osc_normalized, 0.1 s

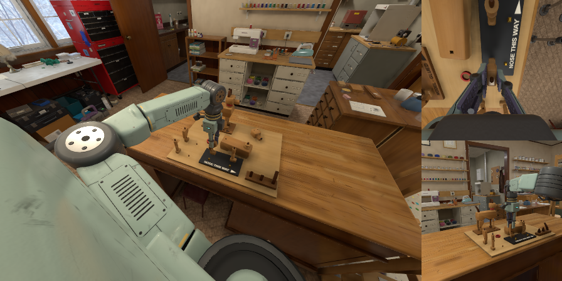R 611 293 110, 1 0 -100, -98 -18 -1, 17. Base. Head 34 45. Camera 224 45 580, 59 39 -71, 56 -83 0

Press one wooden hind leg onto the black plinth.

[0.001, -0.002, -0.018, 0.000, 0.000, 0.000, 0.99, 0.000, 0.000, 0.000, 0.000, 0.000]
